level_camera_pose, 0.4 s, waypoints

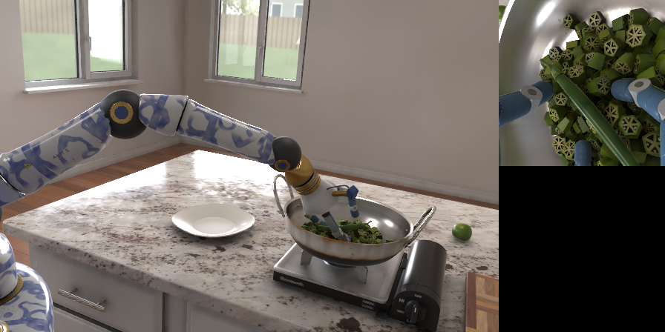R 247 410 953, 64 71 29, -65 70 -29, 68, tips 0 -38 146, 35 19 147, -41 25 144. Camera 535, 2 28 96, 100 -7 0
R562603488564571529435570471068t500500500i500500500m500500500

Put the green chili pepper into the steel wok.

R562603488564571529435570471062i499501501m507494502
